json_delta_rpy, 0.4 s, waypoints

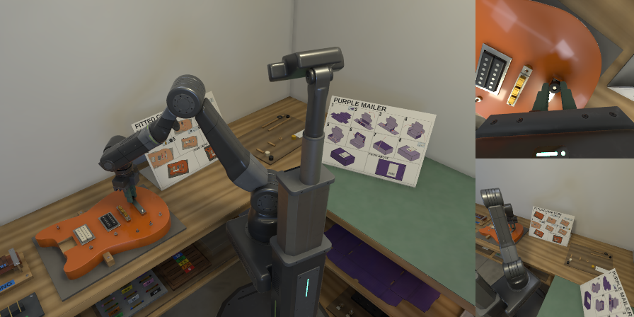R 356 430 942, 0 -1 -100, 78 -63 0, 20. Base. Camera -783 451 1869, 75 -31 -59, -40 -91 -4

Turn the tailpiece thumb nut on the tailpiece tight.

{"arm": {"position": {"x": 1.0, "y": 0.9, "z": 0.4}, "rotation": {"roll": 0.3, "pitch": -0.3, "yaw": -51.4}, "grip": 0.00}, "base": {"forward": 0.0, "left": 0.1, "turn_left": 0.0}}
